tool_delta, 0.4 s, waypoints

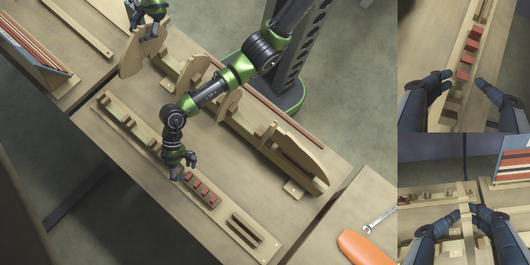R -202 1087 728, -49 75 -44, -71 -5 71, 6, tips 0 -12 144, 12 11 146, -12 12 146. L -53 1309 327, 31 91 -28, -48 -10 -87, 41, tips 0 29 146, 12 -29 147, -12 -29 147. Base. Camera 1424, -1 94 34, 100 1 0

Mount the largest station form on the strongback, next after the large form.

R430537450498497500494t500521489i500482492m500485493 L500500500500500500499t500500500i500501500m500501500 B500500500
